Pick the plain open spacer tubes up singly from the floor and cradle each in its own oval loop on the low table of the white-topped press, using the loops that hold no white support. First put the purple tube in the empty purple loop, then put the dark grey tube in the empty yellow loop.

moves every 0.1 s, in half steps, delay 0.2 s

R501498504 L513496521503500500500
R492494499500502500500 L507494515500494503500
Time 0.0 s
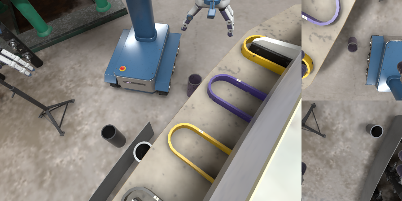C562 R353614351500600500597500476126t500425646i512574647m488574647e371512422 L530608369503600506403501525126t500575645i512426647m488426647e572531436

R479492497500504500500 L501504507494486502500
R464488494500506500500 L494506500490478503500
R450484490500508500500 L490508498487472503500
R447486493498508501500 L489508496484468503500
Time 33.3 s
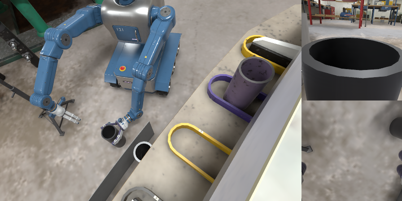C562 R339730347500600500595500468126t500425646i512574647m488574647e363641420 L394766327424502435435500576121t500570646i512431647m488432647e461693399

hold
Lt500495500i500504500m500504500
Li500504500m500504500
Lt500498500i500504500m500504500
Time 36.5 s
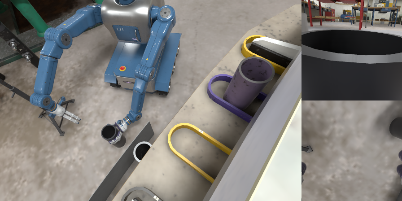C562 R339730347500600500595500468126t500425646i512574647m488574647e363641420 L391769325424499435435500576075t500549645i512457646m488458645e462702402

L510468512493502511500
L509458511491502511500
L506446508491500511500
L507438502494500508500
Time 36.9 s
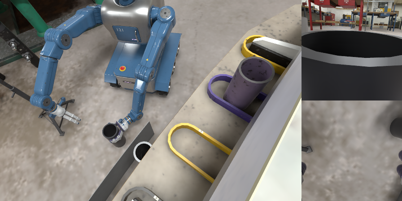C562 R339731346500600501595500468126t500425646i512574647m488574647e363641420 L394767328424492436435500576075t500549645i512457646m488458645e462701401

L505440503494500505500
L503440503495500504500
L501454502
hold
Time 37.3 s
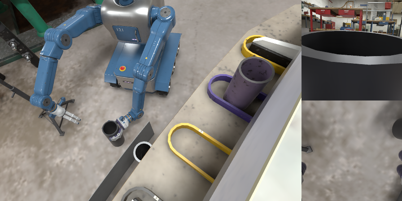C562 R339731346500600501595500468126t500425646i512574647m488574647e363641420 L395758329425486436435500576075t500549645i512457646m488458645e461693399

hold
hold
hold
hold
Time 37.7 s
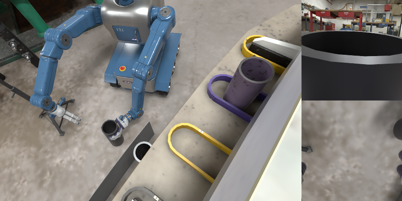C562 R339731346500600501595500468126t500425646i512574647m488574647e363641420 L395756328425485436435499576075t500549645i512457646m488458645e461692398

L498484501
L498480501
L498480501503500497500
hold
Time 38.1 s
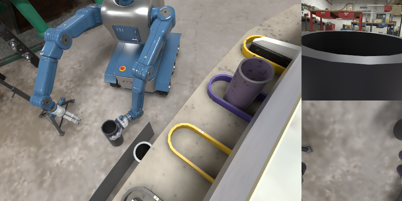C562 R339731346500600501595500468126t500425646i512574647m488574647e363641420 L395756328425485436435499576075t500549645i512457646m488458645e461692398

hold
hold
L504456502499502498500
L510428499497502497500
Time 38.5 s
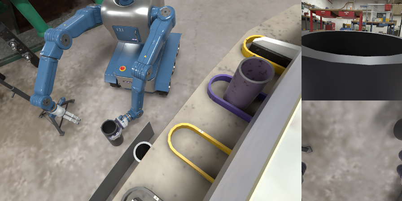C562 R339731346500600501595500468126t500425646i512574647m488574647e363641420 L395756328425486436435499576075t500549645i512457646m488458645e460691398

L513398497497504497500
L517386496
L520380493502504499500
L521380490500504500500
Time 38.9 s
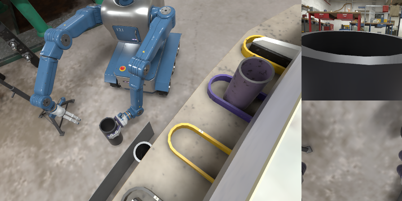C562 R339731346500600501595500468126t500425646i512574647m488574647e363641420 L398739328423486437437501577075t500549645i512457646m488458645e459672395

L524382488
L525380486
L527382485
L527384482500498500500
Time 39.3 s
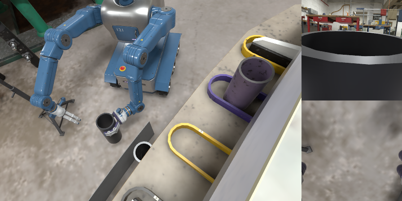C562 R339731346500600501595500468126t500425646i512574647m488574647e363641420 L403717325422485439438501578075t500549645i512457646m488458645e460650395

L530384480
L530384480500496500500
L531386481500494500500
L533384480499494498500
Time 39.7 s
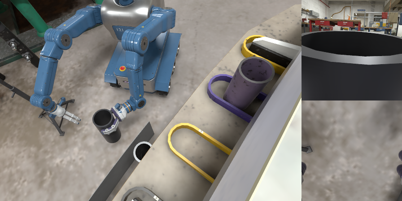C562 R339731346500600501595500468126t500425646i512574647m488574647e363641420 L409695321424485437437500577075t500549645i512457646m488458645e465633399

L533384477499494498500
L533384477497492500500
L533386477498490501500
L536386477500488500500
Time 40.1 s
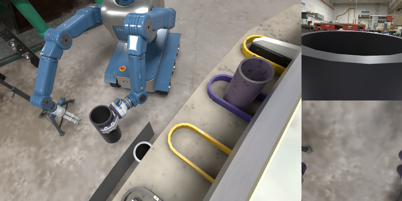C562 R339731346500600501595500468126t500425646i512574647m488574647e363641420 L416674315427484434433501574075t500549645i512457646m488458645e471618405

L537386476499488498500
L539390477499486498500
L540390476500484500500
L542388475500484500500
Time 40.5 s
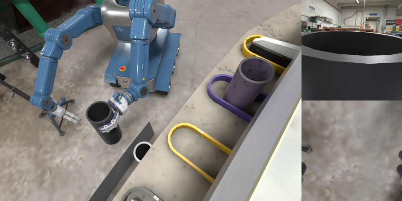C562 R339731346500600501595500468126t500425646i512574647m488574647e363641420 L424653309433483428426501568075t500549645i512457646m488458645e479608412

L541390478499482498500
L546392477497478500500
L548392480497476500500
L551392480499476498500
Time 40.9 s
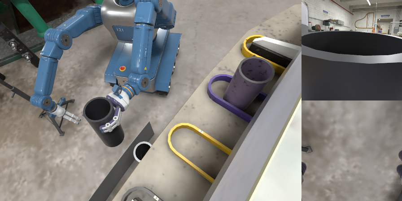C562 R339731346500600501595500468126t500425646i512574647m488574647e363641420 L434634302444482419418501557075t500549645i512457646m488458645e485601419

L553396481500474500500
L555398482498470501500
L559400483497468500500
L565402487497464500500
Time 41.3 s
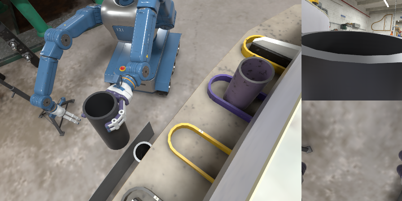C562 R339731346500600501595500468126t500425646i512574647m488574647e363641420 L446615295460481410409500540075t500549645i512457646m488458645e488596425

L567410492497462500500
L564422495497464500500
L566432497497464500500
L568440500497462497500
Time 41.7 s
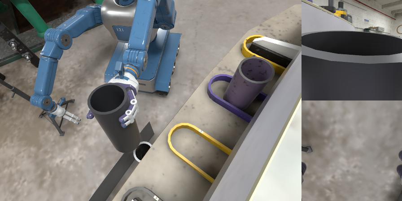C562 R339731346500600501595500468126t500425646i512574647m488574647e363641420 L461599291485479403401501515075t500549645i512457646m488458645e490594428

L572448501497462497500
L575458504497462500500
L576470503497460500500
L575478504499460498500
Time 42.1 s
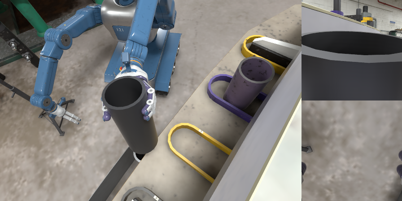C562 R339731346500600501595500468126t500425646i512574647m488574647e363641420 L477591289511477403401501489075t500549645i512457646m488458645e491595428

L575486504500460497500
L575494504500462497500
L575502502500460500500
L574508497500462500500
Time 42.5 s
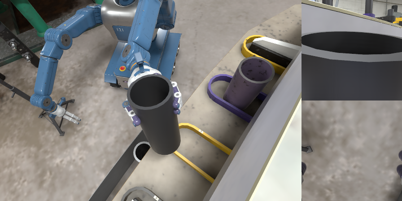C562 R339731346500600501595500468126t500425646i512574647m488574647e363641420 L494591289537476410408502462075t500549645i512457646m488458645e492597423

L571516494499462498500
L567520492499462498500
L556520494500468497500
L538512499502476499500
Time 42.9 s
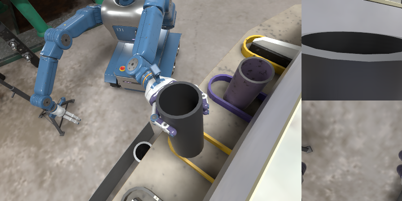C562 R339731346500600501595500468126t500425646i512574647m488574647e363641420 L511597286561476424422501437075t500549645i512457646m488458645e492605413

L518498506500486500500
L502486509
L496482511
hold
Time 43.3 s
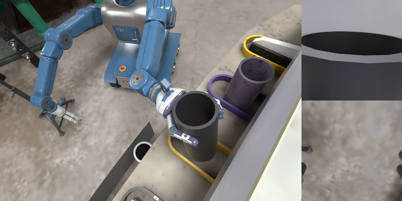C562 R339731346500600501595500468126t500425646i512574647m488574647e363641420 L517602284569476432430502429075t500549645i512457646m488458645e492610407

hold
L501494507498500501500
L501502504497500503500
L504514502
